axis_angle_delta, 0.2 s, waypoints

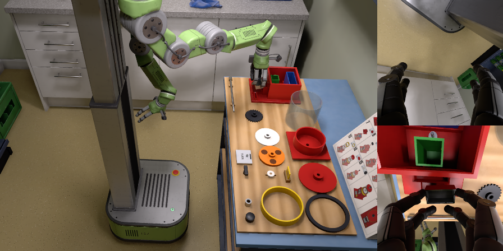R 529 149 941, -1 -1 -100, 7 -100 1, 54, tips 18 -34 147, 18 36 147, -18 16 143, -18 -16 142. L -2 257 591, -44 24 -87, -80 -55 25, 126, tips 18 74 147, 18 -74 147, -18 -74 147, -18 74 147. Base. Camera 255 -1187 1939, -2 71 -70, 100 4 1

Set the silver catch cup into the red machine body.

right position: 0.3 2.2 -0.7; rotation: 0.09 -0.09 -0.99 4.4; gripper: 4.0; thumb: 0.0 1.5 -0.3; index: 0.0 -2.1 -0.4; middle: 0.0 0.0 -0.1; ring: 0.0 0.0 0.0
left position: 0.0 0.0 0.0
base: 0.0 0.0 0.0
